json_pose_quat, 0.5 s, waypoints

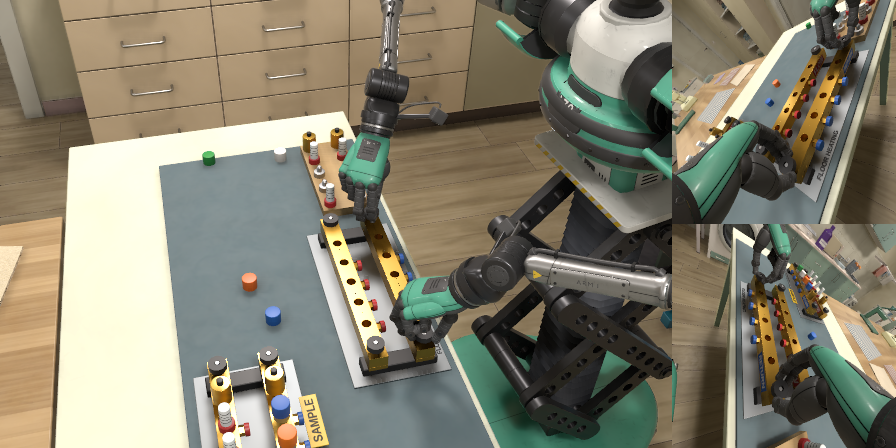R 403 -122 77, -1 -2 -100, 67 74 -2, 20, tips 13 29 124, 24 63 125, 6 64 125, -9 41 57, -21 41 52. L 436 176 76, 0 0 -100, -74 68 0, 19, tips 15 -29 124, 24 -64 125, 5 -63 125, -10 -41 57, -22 -41 52. Base. Camera 821 857 945, -26 -72 -65, -94 34 0
{"right": {"position": [0.403, -0.122, 0.077], "rotation": [0.001, -0.359, -0.933, 0.009], "gripper": 0.020, "thumb": [0.013, 0.029, 0.124], "index": [0.024, 0.063, 0.125], "middle": [0.006, 0.064, 0.125], "ring": [-0.009, 0.041, 0.057], "little": [-0.021, 0.041, 0.052]}, "left": {"position": [0.436, 0.176, 0.076], "rotation": [0.003, 0.401, -0.916, 0.001], "gripper": 0.019, "thumb": [0.015, -0.029, 0.124], "index": [0.024, -0.064, 0.125], "middle": [0.005, -0.063, 0.125], "ring": [-0.010, -0.041, 0.057], "little": [-0.022, -0.041, 0.052]}, "base": [0.000, 0.000, 0.000]}

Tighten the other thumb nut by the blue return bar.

{"right": {"position": [0.405, -0.121, 0.077], "rotation": [-0.003, -0.721, -0.693, 0.002], "gripper": 0.005, "thumb": [0.017, 0.045, 0.120], "index": [0.023, 0.057, 0.123], "middle": [0.006, 0.058, 0.123], "ring": [-0.010, 0.043, 0.056], "little": [-0.021, 0.042, 0.051]}, "left": {"position": [0.437, 0.175, 0.075], "rotation": [0.000, -0.017, -1.000, 0.005], "gripper": 0.004, "thumb": [0.016, -0.045, 0.120], "index": [0.023, -0.057, 0.123], "middle": [0.006, -0.056, 0.122], "ring": [-0.010, -0.043, 0.056], "little": [-0.021, -0.041, 0.052]}}
